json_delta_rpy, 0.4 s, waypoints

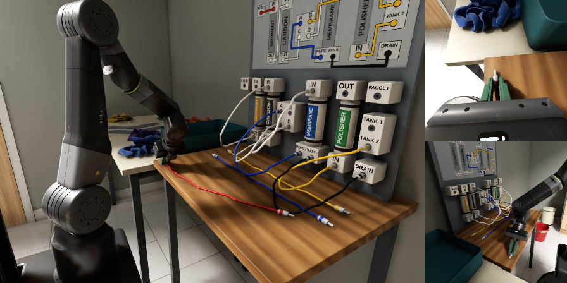R 377 267 816, 0 64 -77, 100 0 0, 12. Base. Camera 90 -628 1171, 48 83 -29, 87 -50 -1

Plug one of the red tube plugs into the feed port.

{"arm": {"position": {"x": 38.8, "y": -6.2, "z": 116.1}, "rotation": {"roll": -0.1, "pitch": 0.0, "yaw": -18.8}, "grip": 0.00}, "base": {"forward": 0.2, "left": 0.0, "turn_left": 0.0}}
